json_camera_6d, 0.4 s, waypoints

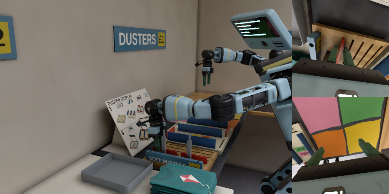R 443 -100 1832, 1 98 21, 47 -19 86, 110. L 65 250 1200, 13 98 14, 47 -19 86, 20. Base. Camera 551, -1 -98 -21
{"right": {"position": [0.443, -0.100, 1.832], "rotation": [-0.882, -0.088, 0.463, 0.471, -0.186, 0.862], "gripper": 0.110}, "left": {"position": [0.065, 0.250, 1.200], "rotation": [-0.874, 0.044, 0.483, 0.468, -0.188, 0.864], "gripper": 0.020}, "base": [0.000, 0.000, 0.000]}

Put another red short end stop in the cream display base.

{"right": {"position": [0.443, -0.100, 1.833], "rotation": [-0.882, -0.088, 0.463, 0.471, -0.186, 0.862], "gripper": 0.110}, "left": {"position": [0.065, 0.250, 1.200], "rotation": [-0.873, 0.050, 0.485, 0.468, -0.193, 0.862], "gripper": 0.000}, "base": [0.000, 0.000, 0.000]}
